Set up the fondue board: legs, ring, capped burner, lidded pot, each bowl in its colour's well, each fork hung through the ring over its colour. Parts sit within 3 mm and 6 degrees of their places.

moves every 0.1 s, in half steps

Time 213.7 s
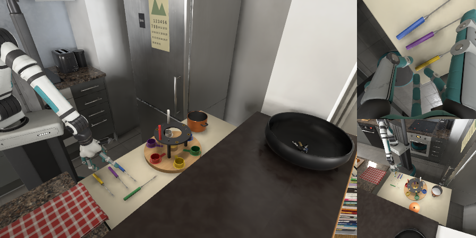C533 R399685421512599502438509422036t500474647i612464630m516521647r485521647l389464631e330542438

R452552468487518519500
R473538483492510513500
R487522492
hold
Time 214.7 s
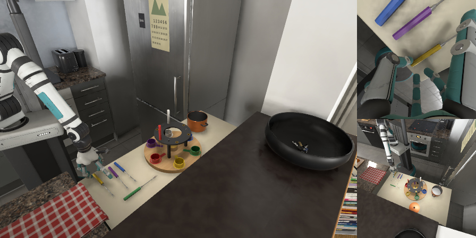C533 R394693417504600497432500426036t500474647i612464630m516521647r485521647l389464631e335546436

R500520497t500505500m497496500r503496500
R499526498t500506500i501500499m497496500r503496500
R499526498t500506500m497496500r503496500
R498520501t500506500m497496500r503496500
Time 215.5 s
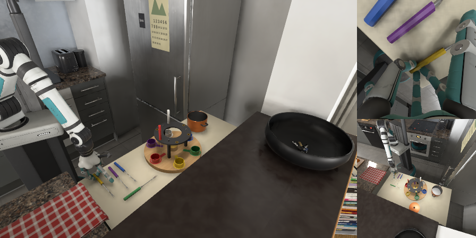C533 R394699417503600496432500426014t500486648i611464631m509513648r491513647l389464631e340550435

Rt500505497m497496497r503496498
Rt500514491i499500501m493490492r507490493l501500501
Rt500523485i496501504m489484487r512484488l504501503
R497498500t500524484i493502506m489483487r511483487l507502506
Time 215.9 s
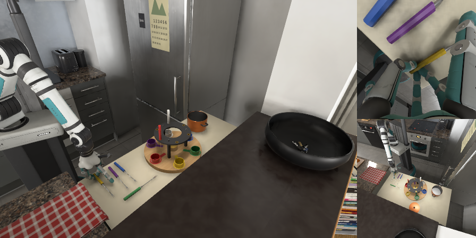C533 R394699417503600497432500426010t500488646i609464633m507512646r493512646l392465633e340550435

R497492500t500523484i493503506m491483488l506502505
R497478500i493502505l506502505
R498464501i495502504r509482488l505502504
R511448504501508494500
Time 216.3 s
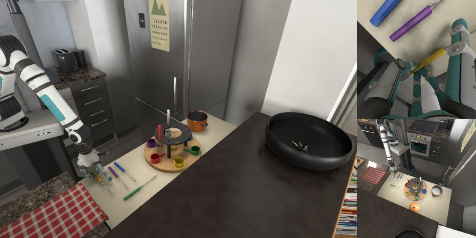C533 R394694417504600496432500427009t500489646i602467639m507512646r494512646l398467639e337548436

R530434510504518489500i496501503m491482488r508482488l503501502
R553422515514532485500i498500501m492482488
R574416520521544482500
R585416521527550483500l502500501
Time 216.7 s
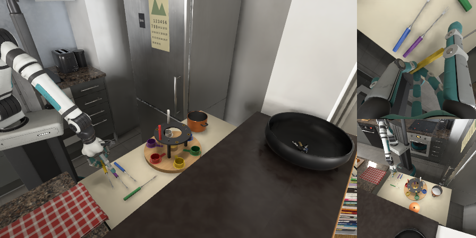C533 R408677421516599505415516449009t500488646i597468642m507511646r493511646l401468640e330543438

R589418524531550485500
R592420524537548485500l502501501
R592424524541546485500m493482488r507482488l502501501
R592426524544544485500m493481488l503501501
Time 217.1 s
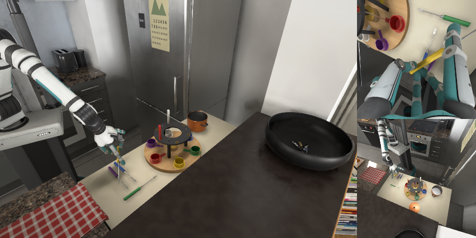C533 R430659426532592524407535490009t500488646i596468643m507511646r493511646l404469642e330543437

R592426524546540488500r507481488l503501502
R595428524549538489500l504501502
R596430526553536488500
R596432526556532488500
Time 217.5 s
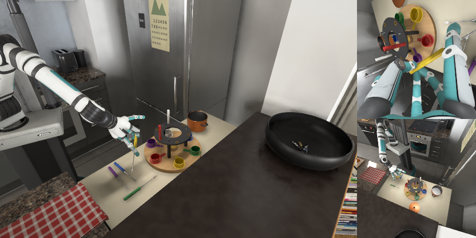C533 R452643432548575545413537531009t500488646i596468643m507511646r493511645l408470644e336547434

R597434523556528488500m494481488r506481488l502501501
R598436525557524490500
R599438526560520490500
R602442527562516486500
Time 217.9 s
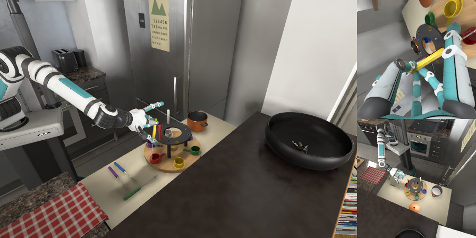C533 R475628438562547563422523559009t500488646i596468643m507511646r493511645l409470645e346557430

R600446528562514486500
R593456526559508486500
R584470523552504486500
R556492516536504491500
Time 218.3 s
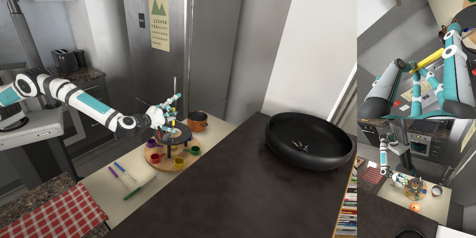C533 R496619444568513572427503568009t500488646i596468643m507511646r493511645l409470645e359575428

R528506511521502495500m495480488r505481488l501500500
R508506504
hold
hold
R497500502
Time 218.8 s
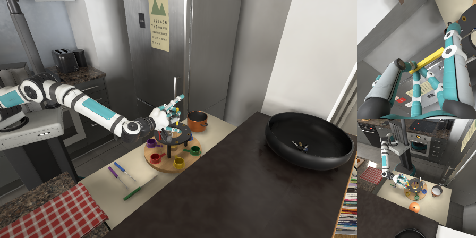C533 R498620444568508573427500569009t500488646i596468643m507511646r493511645l410471645e363581428

hold
hold
Rm496480488r504480488l501500500
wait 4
R496496501
hold
Rm497481489r503481489
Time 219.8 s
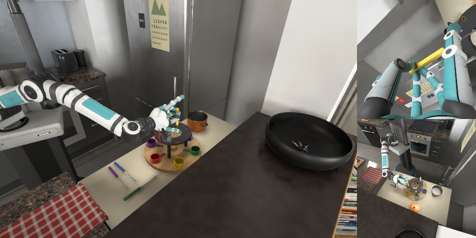C533 R498620444568508573427500569009t500488646i596468643m507511646r493511645l411471645e363581428

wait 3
R496500501
R496502501
R496506501
R496508501
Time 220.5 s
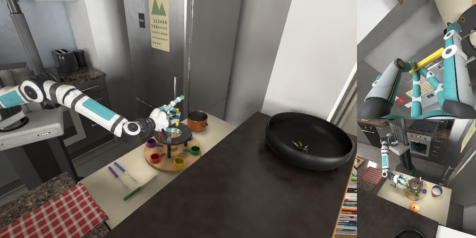C533 R498621444568508573427500569009t500488646i596468643m507511646r493511645l411471645e363582428

R497506502m498480489r502480489
hold
hold
R497496500
hold
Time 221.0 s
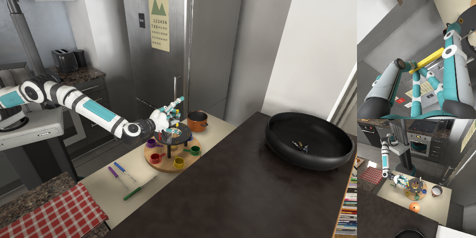C533 R498622445568508573427500569009t500488646i596468643m507511646r493511645l411471645e363582428

hold
R496498501
R496504501t500524483m499481489
R496512501
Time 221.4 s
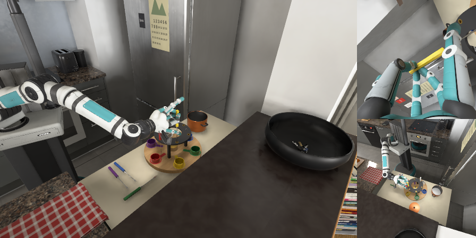C533 R498623444568508573427500569009t500488646i596468643m507510646r493511645l411471645e363583427

R494520499500500497500
R493528498502500496500
R495548496
R497568500
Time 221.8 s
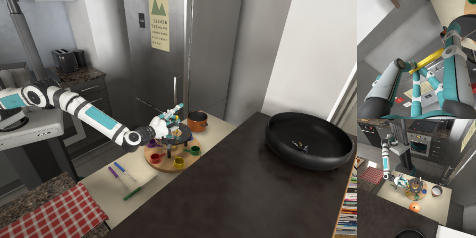C533 R498633444569506573427500569009t500488646i596468643m507511645r493511645l411471645e365587427

R497580502m500481490r501481490
R497576502
R496554501
R496532501
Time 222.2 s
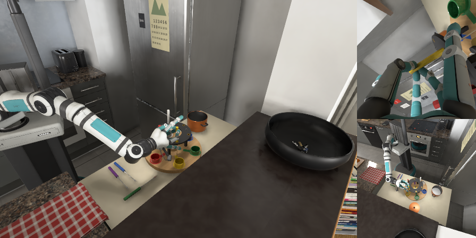C533 R498647444568506573427500569009t500488646i596468643m508510645r493511645l411471645e368596426

R496512501
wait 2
Rt500519488i503499498m497487493r504487493
R498496501t500507496i501500499m500495498r500495498
Rt500499500i501500500m501500500r499500500
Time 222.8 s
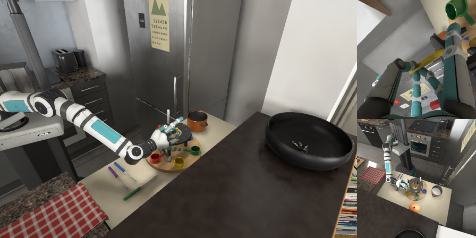C533 R498648444569506573427500569010t500487646i595469643m507511646r493511646l411471645e368598426

Rm501500500r499500500
R496496501i502499499m501500500r499500500
Rt500500499m501500499r499501499
Rt500497499i502499499m503502499r498502499l497499499
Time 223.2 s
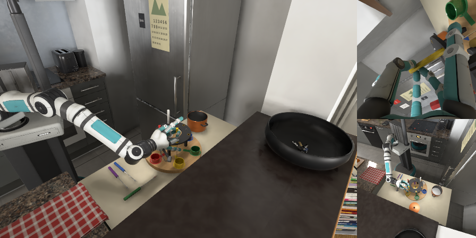C533 R498648444569506573427500569014t500485647i596468642m508512646r492512646l411471645e368597426

R496494501t500492499i506498496m506506500r494506500l490497495
R496482501t500488500m508510501r493509501l484495491
R496468501t500492500i510497492m505507501r495507501l484495490
R493450500497500500500i506498495l488496491
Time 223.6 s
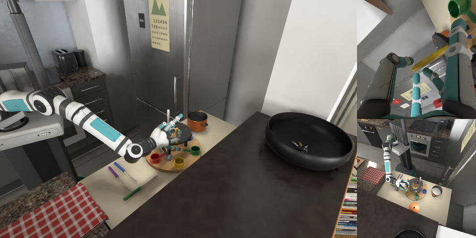C533 R498645444569506573427500569034t500474646i602466638m515520646r486520646l397466637e367595426

R487440499493500500500i510497492l491498493
R466448495478496504500i510497492l494498495
R440470490463494507500
R419492485447490509500i504499496
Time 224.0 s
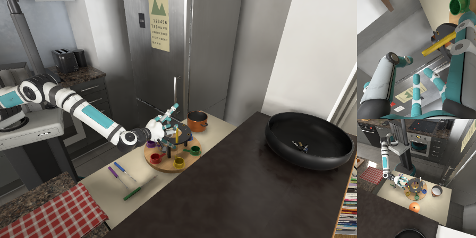C533 R491636442567519572426509567036t500474646i611464631m515521646r485521646l388463630e361579426

R407512484438484511500i502500498
R403526482437480512500
R403536482436478510500i501500499
R405542483436474510500
